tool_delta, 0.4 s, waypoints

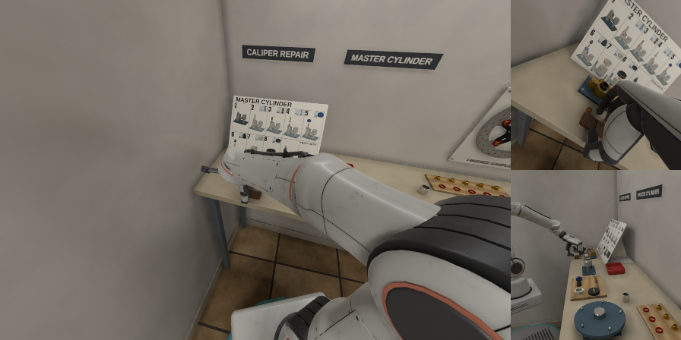R -21 552 510, 1 100 3, 30 -3 95, 24, tips 24 35 155, 24 97 156, 9 63 99, -14 58 87, -31 56 79. Camera 561, 0 65 76, 100 0 0

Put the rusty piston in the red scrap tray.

R502517440500500503499t500500500i500500500m500499506r500500506l501498505
